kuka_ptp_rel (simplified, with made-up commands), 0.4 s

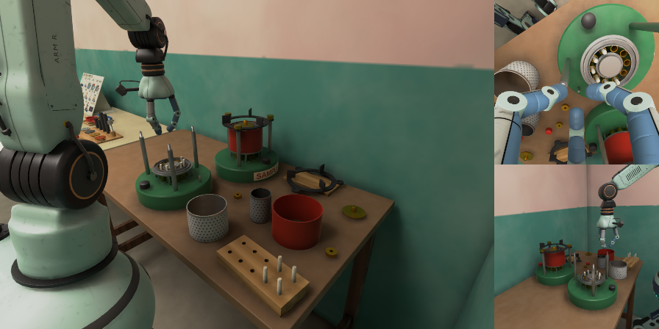R joints -19 -6 121 -3 56 4, 317 107 263, 0 1 -100, 96 29 0, 24, tips 0 -20 146, 18 10 147, -17 10 146. Torso joints 239. Base. Camera -246 -485 506, 79 44 -43, 48 -88 -2

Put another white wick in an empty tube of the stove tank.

PTP_REL {A1 13.85, A2 -5.39, A3 10.39, A4 2.43, A5 -5.62, A6 -12.43}
GRIP(24.2)
